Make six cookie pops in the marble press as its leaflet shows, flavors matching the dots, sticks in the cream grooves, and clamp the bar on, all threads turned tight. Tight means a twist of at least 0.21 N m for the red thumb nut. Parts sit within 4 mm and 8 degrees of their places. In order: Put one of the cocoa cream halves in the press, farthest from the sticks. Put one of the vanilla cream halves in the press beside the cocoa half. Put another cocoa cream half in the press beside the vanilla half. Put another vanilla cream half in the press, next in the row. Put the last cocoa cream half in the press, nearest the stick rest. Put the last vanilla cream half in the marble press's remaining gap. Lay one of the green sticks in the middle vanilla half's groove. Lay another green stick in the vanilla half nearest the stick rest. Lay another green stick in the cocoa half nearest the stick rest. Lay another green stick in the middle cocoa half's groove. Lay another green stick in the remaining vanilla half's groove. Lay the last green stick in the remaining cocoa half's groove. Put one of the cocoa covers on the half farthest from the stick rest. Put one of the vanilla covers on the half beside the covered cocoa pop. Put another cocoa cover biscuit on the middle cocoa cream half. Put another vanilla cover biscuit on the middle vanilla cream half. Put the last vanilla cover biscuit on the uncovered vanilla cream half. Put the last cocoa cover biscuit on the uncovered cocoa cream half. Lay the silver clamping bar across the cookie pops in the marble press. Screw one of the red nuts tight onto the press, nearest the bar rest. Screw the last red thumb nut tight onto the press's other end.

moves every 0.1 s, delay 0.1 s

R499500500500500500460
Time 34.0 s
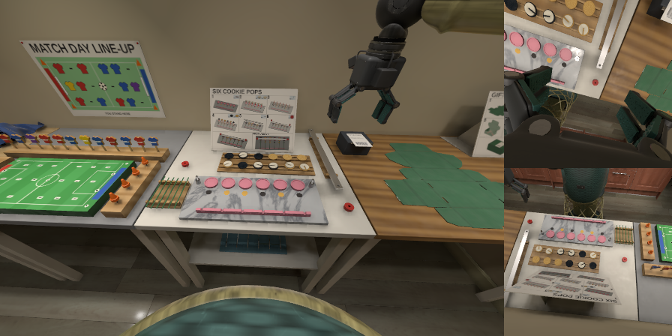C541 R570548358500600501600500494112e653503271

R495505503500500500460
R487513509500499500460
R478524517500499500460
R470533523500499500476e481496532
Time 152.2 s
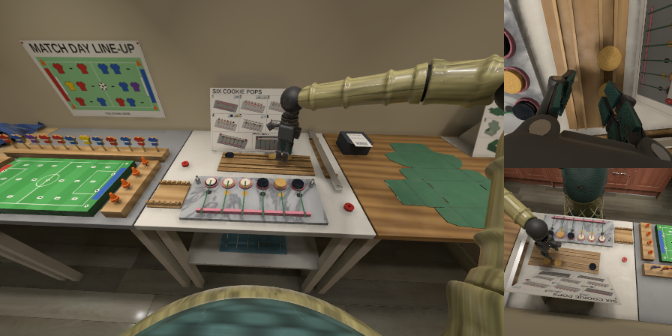C541 R537607401499600501546500589052e623517322

R514499521501501500500
R505500508
R501500501
hold
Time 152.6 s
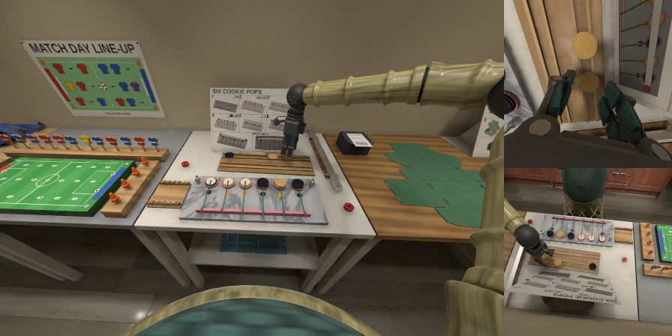C541 R542607409499600501548500588052e624520324

hold
hold
R499507500
R499514500500500499500
R500516501
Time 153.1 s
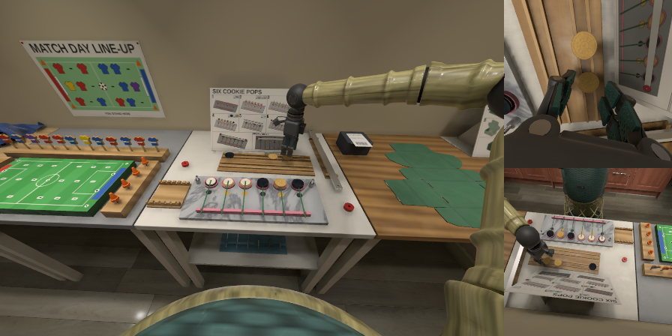C541 R542608409499600501548499588052e624520324

R500513500
R500509500
R499506500
R499504500
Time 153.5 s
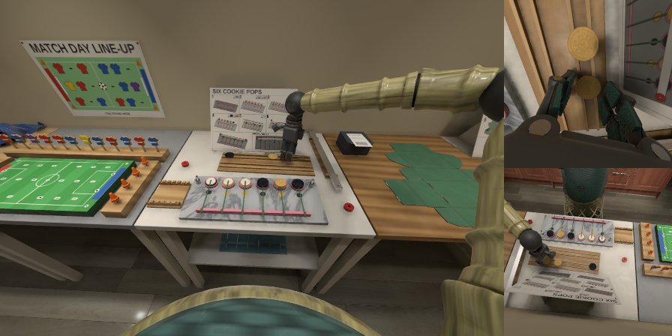C541 R542614409500600501548499588052e623521326

R500503499
Re502504501
hold
hold
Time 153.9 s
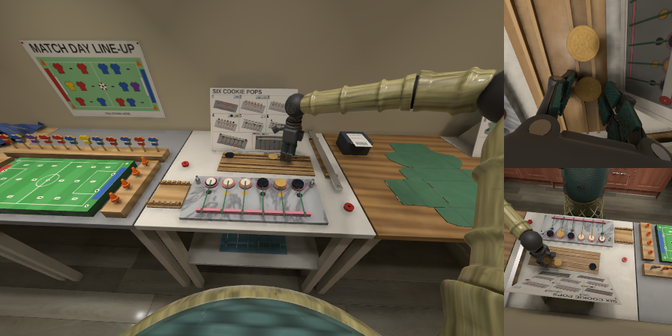C541 R542616409500600501548499588052e623522326

hold
R499499500
hold
hold
R499500500
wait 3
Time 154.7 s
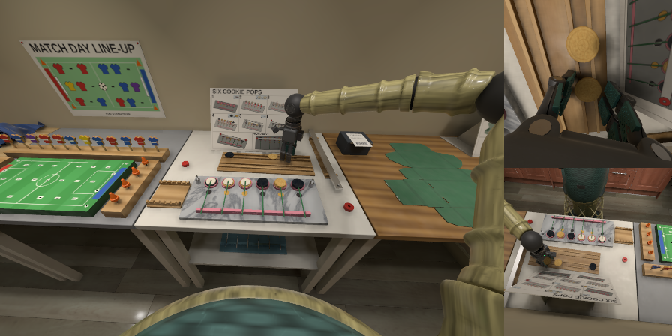C541 R542616409500600501548499588052e623523326

R500499500500500500488
hold
hold
hold
